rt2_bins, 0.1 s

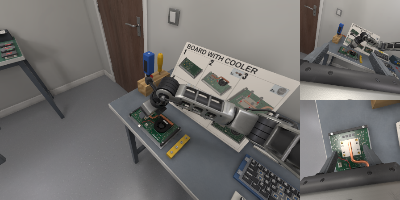R 495 -73 52, 37 24 -90, 55 -83 0, 68. L 291 266 269, 61 -79 -7, -77 -61 18, 110. Base. Head -10 45. Camera 120 -14 505, 70 -12 -71, -17 -98 0

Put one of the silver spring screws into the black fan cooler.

0 123 125 142 134 129 133 189 128 128 128 128 128 128 0 128 128 128 128 128
